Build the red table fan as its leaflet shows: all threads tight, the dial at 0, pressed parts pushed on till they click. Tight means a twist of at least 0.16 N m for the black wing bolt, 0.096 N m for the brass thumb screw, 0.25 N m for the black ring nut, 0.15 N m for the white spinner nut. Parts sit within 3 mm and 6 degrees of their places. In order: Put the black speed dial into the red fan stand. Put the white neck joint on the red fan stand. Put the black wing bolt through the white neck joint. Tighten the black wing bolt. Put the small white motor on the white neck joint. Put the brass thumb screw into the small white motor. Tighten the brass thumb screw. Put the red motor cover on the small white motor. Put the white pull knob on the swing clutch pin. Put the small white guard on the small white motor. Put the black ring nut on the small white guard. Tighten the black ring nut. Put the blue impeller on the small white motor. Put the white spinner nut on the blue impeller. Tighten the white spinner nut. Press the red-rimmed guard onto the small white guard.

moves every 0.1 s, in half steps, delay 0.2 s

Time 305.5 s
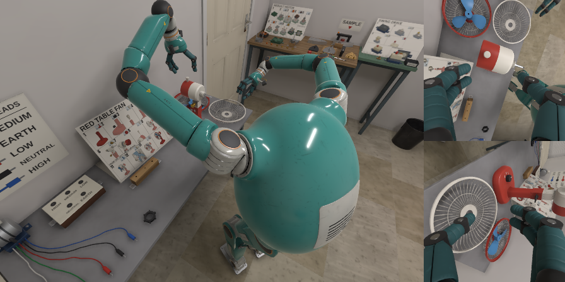C545 R555667506446575462437434460050t500464646i512531647m488532647e635601475 L474603453533590528594471483087t500553646i512449646m488449646e441582370

R534536550526510464500t500503500i500498500m500498500 L487536455511452455500
R524524532518508477500t500511498i500493499m500494499 L490542460509458458500
R513514518511504487500t500498501i500505501m500505501 L491544467508466464500
R506508508505502494500m500504501 L493536478507478475500
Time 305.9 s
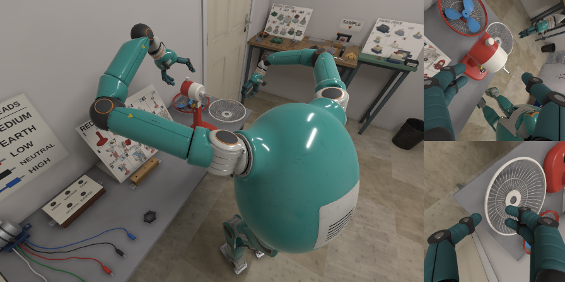C545 R563675517465592481420460456036t500472645i512525646m488525646e631597476 L472608445547575547582443509089t500554645i512447647m488447646e432590345

Ri500505501 L498522487504486485500
L499510496
hold
hold
